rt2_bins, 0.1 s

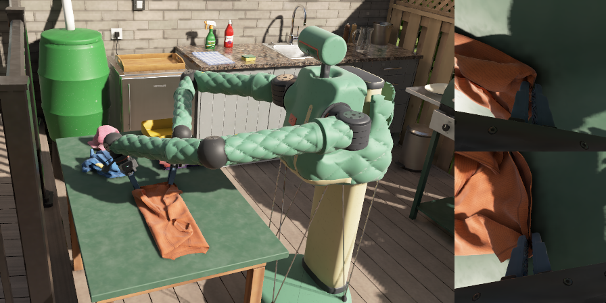R 660 -178 830, 34 32 -88, 0 -94 -34, 8. L 810 -177 830, -34 32 -88, 0 -94 -34, 6. Base. Camera 1232 1521 1856, -40 -81 -44, -91 41 7

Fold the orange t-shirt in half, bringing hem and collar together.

0 128 127 128 128 128 128 189 128 127 127 128 128 128 191 128 128 128
